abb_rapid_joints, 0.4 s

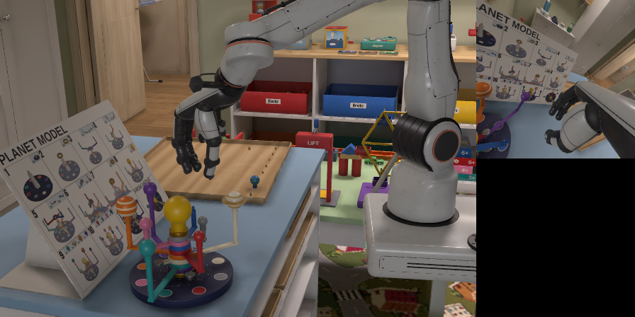R joints -34 0 111 -60 74 70, 537 185 169, 0 2 -100, 77 -64 -1, 33, tips 21 39 177, 34 93 178, 9 94 178, -14 57 94, -30 55 84. Torso joints 358. Base. Camera 268 1311 590, 16 -93 -33, -99 -16 -2
MoveAbsJ [-34.5,0.2,110.9,-60.3,74.5,70.0], vmax, fine, tool0;
g_MoveTo 33.2;
Set_thumb [21.1,39.1,176.9];
Set_index [34.1,93.4,178.3];
Set_middle [9.0,93.8,178.3];
Set_ring [-13.8,56.9,93.8];
Set_little [-30.3,55.3,84.1];
Set_torso [358.1];
Set_base [0.0,0.0,0.0];

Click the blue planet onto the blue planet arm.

MoveAbsJ [-27.0,-4.1,119.6,-61.9,75.1,77.1], vmax, fine, tool0;
g_MoveTo 32.8;
Set_thumb [21.3,38.8,176.2];
Set_index [34.0,93.4,178.3];
Set_middle [9.0,93.9,178.2];
Set_ring [-13.9,57.6,93.2];
Set_little [-30.2,55.3,84.6];
